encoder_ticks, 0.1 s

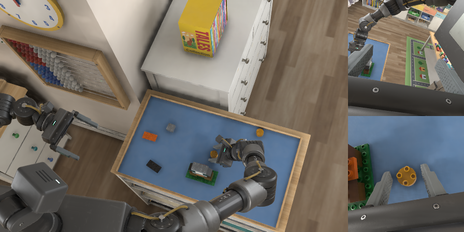R joints 46 42 -90 59 -29 26 -154, 510 -306 32, 14 64 -76, 98 -21 0, 52. L joints 51 40 -33 136 -59 23 -93, 348 57 527, -27 -92 -28, -96 24 11, 110. Torso joints 927. Camera -5 -452 1615, 38 20 -90, 16 -98 -15
2575,2531,1020,2715,1713,2343,300,52,2632,2504,1668,3591,1378,2311,993,110,927

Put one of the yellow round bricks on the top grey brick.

2574,2527,1019,2709,1714,2345,299,52,2632,2504,1668,3591,1378,2311,993,110,928
